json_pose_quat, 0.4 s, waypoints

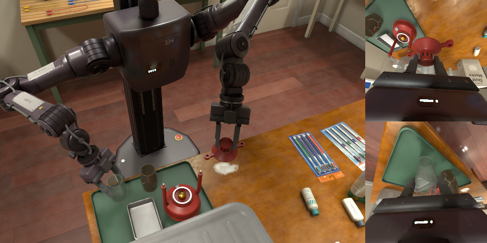R 432 -324 83, 39 30 -87, -62 79 0, 57. L 558 3 236, 40 -30 -87, 60 80 0, 40. Base. Camera 978 -385 915, -60 34 -72, 49 87 1
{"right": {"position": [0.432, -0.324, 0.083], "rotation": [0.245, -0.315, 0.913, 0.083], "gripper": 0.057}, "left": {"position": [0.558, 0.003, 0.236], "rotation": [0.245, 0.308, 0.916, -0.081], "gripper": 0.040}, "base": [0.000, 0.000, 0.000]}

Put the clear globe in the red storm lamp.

{"right": {"position": [0.437, -0.313, 0.181], "rotation": [0.241, -0.323, 0.912, 0.083], "gripper": 0.051}, "left": {"position": [0.558, 0.003, 0.237], "gripper": 0.027}}
